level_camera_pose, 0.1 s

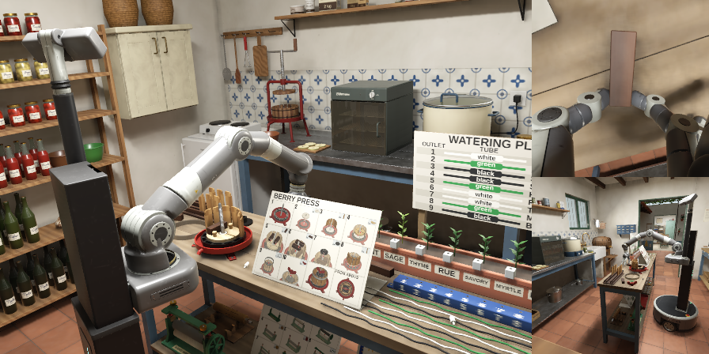R 52 770 1679, -15 99 -8, -46 0 89, 21, tips 0 -23 175, 30 113 166, 0 21 177, -30 112 168. Base. Camera 799, -2 30 95, 100 8 0
R513692670485599492454500589021t500500500i500500500m500500500r500500500 B500500500

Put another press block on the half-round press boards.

R513689670485599492454500589006t500525489i500492505m500463481r500497502
